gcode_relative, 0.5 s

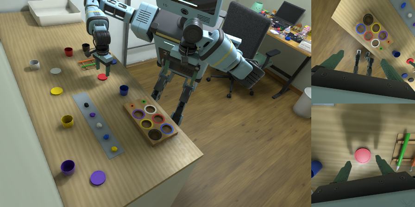R 399 -345 49, 1 -1 -100, -24 -97 1, 72. L 486 112 282, 0 0 -100, 0 -100 0, 110. Base. Camera 1192 250 791, -69 -21 -70, -43 89 16

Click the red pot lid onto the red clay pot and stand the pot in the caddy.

T1 G91 G1 X0.4 Y0.5 Z-32.1
